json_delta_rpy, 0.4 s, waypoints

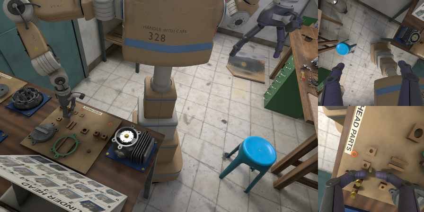R 202 -467 17, 0 0 -100, 99 -11 0, 18, tips 0 -18 130, 0 17 131. L 345 220 485, 0 0 -100, 0 -100 0, 126, tips 0 75 146, 0 -74 147. Base. Camera 841 -165 790, -66 14 -74, 9 99 10

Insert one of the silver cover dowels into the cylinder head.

{"right": {"position": {"x": 0.0, "y": 0.3, "z": -8.2}, "rotation": {"roll": -0.3, "pitch": -0.5, "yaw": 0.0}, "thumb": {"thumb_x": 0.0, "thumb_y": -0.4, "thumb_z": 0.0}, "index": {"index_x": 0.0, "index_y": 0.5, "index_z": 0.0}}, "left": {"position": {"x": -0.1, "y": 0.0, "z": 0.0}, "rotation": {"roll": 0.0, "pitch": 0.1, "yaw": 0.0}}}
